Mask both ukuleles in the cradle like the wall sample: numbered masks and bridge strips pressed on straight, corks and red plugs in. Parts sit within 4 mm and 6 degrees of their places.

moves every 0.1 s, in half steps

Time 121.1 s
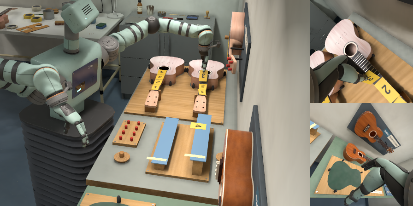C529 R446658482500600500576500435081t513490603i518589604m503590605e356611515 L575697700490582444485443419000t512465605i514456606m505463559e502640718

hold
L498500494504496502500
L499502490510490503500
L501506488517484507500
L501512490521484508500
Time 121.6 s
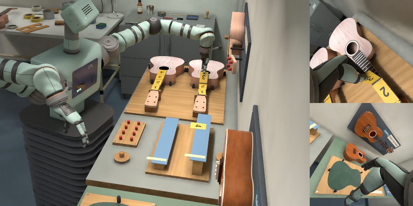C529 R446658482500600500576500435081t513490603i518589604m503590605e356611515 L575698698491586450495450414000t512465605i514456606m505463559e504640716

L502518500524490504500
L501520510526496498500
L499518508530500494500
L496516502534500493500
L496512498536500493500
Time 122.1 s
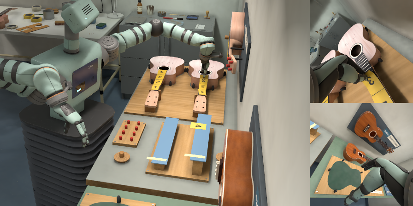C529 R446658482500600500576500435081t513490603i518589604m503590605e356611515 L576704700495597476497476403000t512465605i514456606m505463559e507641713

L498510494538500493500
L497510492538500493500
L497508492536500493500
L496510494536500495500
L496510494534500495500
